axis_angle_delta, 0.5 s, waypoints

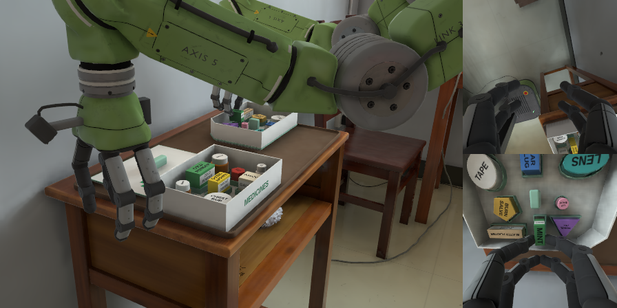R 613 -256 65, 14 -9 -99, 0 100 -9, 10, tips 18 -12 146, 18 14 146, -18 6 143, -18 -6 143. L 390 401 130, 0 0 -100, 94 -34 0, 64, tips 18 40 147, 18 -40 147, -18 -40 146, -18 40 146. Base. Camera 30 767 405, 45 -81 -37, -87 -49 2

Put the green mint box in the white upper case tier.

right position: 0.0 0.1 -1.2; rotation: -0.98 0.19 0.00 2.4; gripper: 0.0; thumb: 0.0 1.3 -0.6; index: 0.0 -1.9 -0.9; middle: 0.0 -1.0 -0.5; ring: 0.0 1.1 -0.5
left position: 0.0 0.0 0.0; thumb: 0.0 0.0 0.0; middle: 0.0 0.0 0.0; ring: 0.0 0.0 0.0
base: 0.0 0.0 0.0
